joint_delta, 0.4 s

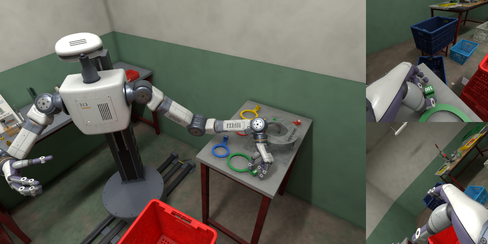R joints 36 41 -15 121 -99 45 -107, 523 -91 1113, -3 100 -7, 100 3 7, 96, tips 15 -12 123, 21 106 124, 4 106 125, -13 107 122, -28 104 102. L joints 9 46 54 63 59 -86 -18, 412 701 788, 22 -45 -87, -90 -44 0, 25, tips 15 -19 124, 15 -75 125, 6 -43 74, -10 -40 66, -22 -39 60. Torso joints 591. Base. Camera 1050 333 1653, -78 6 -62, 13 99 -7

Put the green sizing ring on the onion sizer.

L491493507514498500507492t500494500i500505500m500500500r500500500l500500500 B500500500
